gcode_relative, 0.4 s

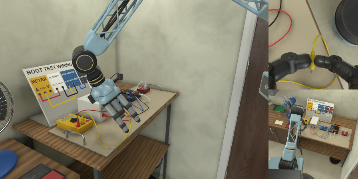R 694 -60 103, -31 -34 -89, -76 64 2, 3, tips 0 -15 157, 30 95 176, 0 11 159, -30 95 176. Base. Camera 449 605 452, 24 -92 -32, -97 -26 0

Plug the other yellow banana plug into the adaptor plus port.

G91 G1 X2.5 Y-15.7 Z17.1 A-10.0 B7.1 C22.3 S0.0
